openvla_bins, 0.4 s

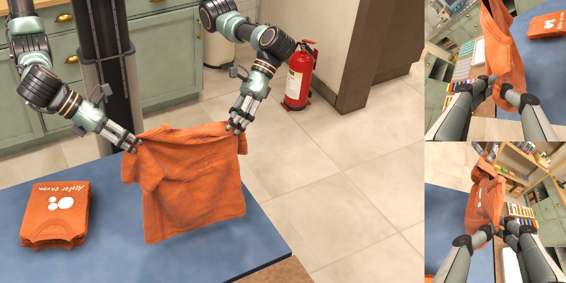R -182 5 1099, 76 52 40, 36 17 -92, 0, tips 0 -3 145, 12 6 148, -12 3 147. L 52 -36 1204, -47 88 -1, -35 -18 92, 0, tips 0 6 146, 12 -2 146, -12 -6 147. Base. Camera 1162, 1 -73 -68

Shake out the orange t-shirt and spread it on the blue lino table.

145 161 120 111 134 123 0 128 128 128 128 128 128 128 128 128 145 161 120 110 133 122 0 128 128 128 128 128 128 128 128 128 128 128 128
